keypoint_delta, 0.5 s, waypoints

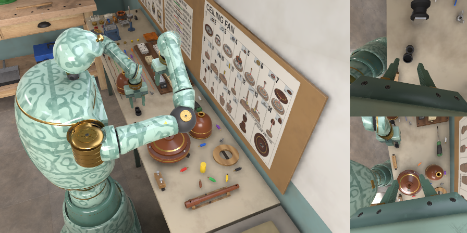R -48 766 1011, -12 97 21, 89 1 46, 55. L -199 1038 1163, 0 100 0, 96 0 29, 48. Base. Camera 1103, 0 70 72, 100 1 0

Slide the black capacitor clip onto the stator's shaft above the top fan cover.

R500500500500500500500500500 L498555496500500501500500501 B500500500
